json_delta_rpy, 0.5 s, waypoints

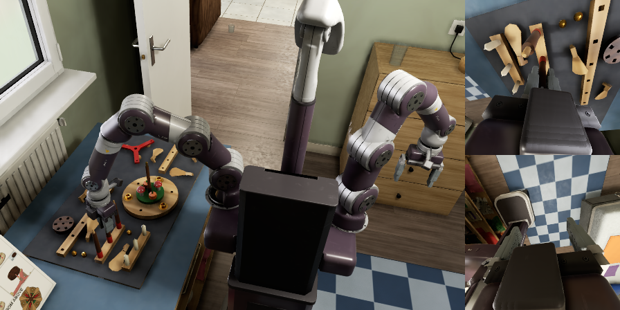R 237 -375 313, 0 0 -100, 0 -100 0, 94. L -44 590 113, 0 0 -100, 44 90 0, 18. Base. Camera -796 49 1166, 75 13 -65, 21 -98 5

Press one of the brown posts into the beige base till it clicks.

{"right": {"position": {"x": 0.1, "y": 0.2, "z": 0.1}}, "left": {"position": {"x": -0.1, "y": 0.3, "z": 15.0}, "grip": 0.00}, "base": {"forward": -0.2, "left": 0.0, "turn_left": 0.0}}
